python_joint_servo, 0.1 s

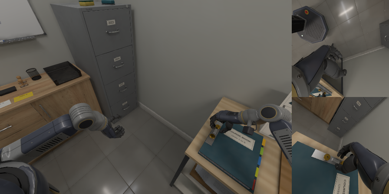R joints 62 60 -68 82 79 -75 -40, 530 -288 64, 0 -1 -100, 65 76 -1, 25, tips 15 27 124, 24 67 125, 6 67 126, -10 40 66, -22 39 59. L joints 77 66 -92 124 61 -75 -154, 446 217 102, 84 -34 -43, 43 -9 90, 47, tips 15 -16 124, 21 -78 125, 4 -78 125, -13 -78 122, -28 -80 109. Torso joints 527. Base. Camera 115 15 596, 73 14 -66, 19 -98 0
right.servo_j([1.085, 1.041, -1.194, 1.427, 1.376, -1.311, -0.706])
right.gripper.move(0.025)
right.move_thumb(0.015, 0.027, 0.124)
right.move_index(0.024, 0.067, 0.125)
right.move_middle(0.006, 0.067, 0.126)
right.move_ring(-0.010, 0.040, 0.066)
right.move_little(-0.022, 0.039, 0.059)
left.servo_j([1.351, 1.156, -1.598, 2.166, 1.067, -1.313, -2.693])
left.gripper.move(0.047)
left.move_thumb(0.015, -0.016, 0.124)
left.move_index(0.021, -0.078, 0.125)
left.move_middle(0.004, -0.078, 0.125)
left.move_ring(-0.013, -0.078, 0.122)
left.move_little(-0.028, -0.080, 0.109)
torso.move(0.527)
base.move(0.000, 0.000, 0.000)

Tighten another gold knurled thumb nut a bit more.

right.servo_j([1.017, 1.091, -1.183, 1.306, 1.575, -1.481, -1.107])
right.gripper.move(0.026)
right.move_index(0.024, 0.068, 0.125)
right.move_little(-0.021, 0.039, 0.059)
left.servo_j([1.350, 1.158, -1.595, 2.166, 1.070, -1.315, -2.692])
left.move_middle(0.004, -0.077, 0.126)
left.move_little(-0.028, -0.081, 0.109)
torso.move(0.526)
